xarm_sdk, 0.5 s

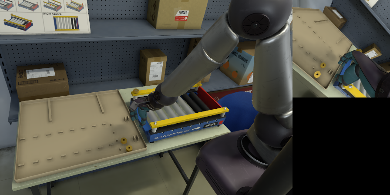R 398 259 129, -1 0 -100, 99 17 -1, 34, tips 15 23 124, 24 71 126, 7 71 125, -10 40 66, -22 39 60. Base. Camera -156 539 710, 71 -38 -59, -39 -91 13
arm.set_servo_cartesian([397.8, 258.5, 129.4, -179.2, 0.1, 99.5])
arm.set_gripper_position(297)
arm.move_thumb(14.8, 22.8, 124.0)
arm.move_index(23.7, 71.4, 125.6)
arm.move_middle(6.6, 71.2, 125.1)
arm.move_ring(-9.6, 40.0, 65.9)
arm.move_little(-21.6, 39.0, 59.6)
base.move(0.0, 0.0, 0.0)

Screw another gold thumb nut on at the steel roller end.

arm.set_servo_cartesian([405.1, 292.4, 106.6, -179.9, 0.0, 73.9])
arm.set_gripper_position(295)
arm.move_thumb(14.8, 22.9, 124.4)
arm.move_index(23.9, 71.9, 125.5)
arm.move_little(-21.4, 39.0, 59.7)
base.move(0.0, 0.1, 0.0)
